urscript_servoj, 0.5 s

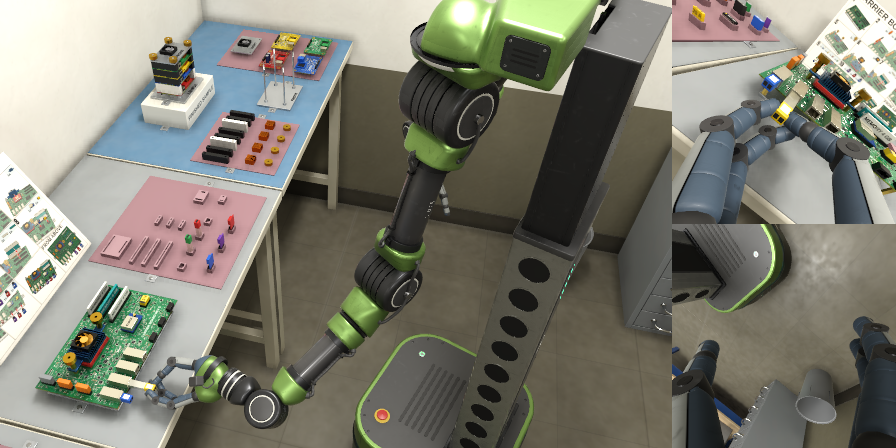R joints 35 19 32 -4 -109 -6, 293 -377 680, -26 18 -95, 83 -46 -31, 126, tips 0 -75 146, 12 74 147, -12 74 147. L joints 71 8 57 105 -77 2, 429 656 893, 81 54 -22, 58 -67 47, 0, tips 0 8 143, 12 -12 147, -12 6 140. Torso joints 715. Base. Camera -213 1034 2000, 37 -61 -70, -84 -54 2
servoj([0.6134, 0.3317, 0.5588, -0.0650, -1.9045, -0.0989]) # right
rq_move(0) # right
set_thumb([0.000, -0.075, 0.146]) # right
set_index([0.012, 0.074, 0.147]) # right
set_middle([-0.012, 0.074, 0.147]) # right
servoj([1.2337, 0.1372, 0.9898, 1.8390, -1.3400, 0.0377]) # left
rq_move(255) # left
set_thumb([0.000, 0.008, 0.143]) # left
set_index([0.012, -0.012, 0.147]) # left
set_middle([-0.012, 0.006, 0.140]) # left
set_torso([0.715])
set_base([0.000, 0.000, 0.0000])

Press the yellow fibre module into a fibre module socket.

servoj([1.2263, 0.1451, 0.9806, 1.8422, -1.3343, 0.0344]) # left
set_thumb([0.000, -0.018, 0.127]) # left
set_index([0.012, 0.028, 0.118]) # left
set_middle([-0.012, 0.020, 0.131]) # left
set_base([0.000, 0.000, -0.0001])
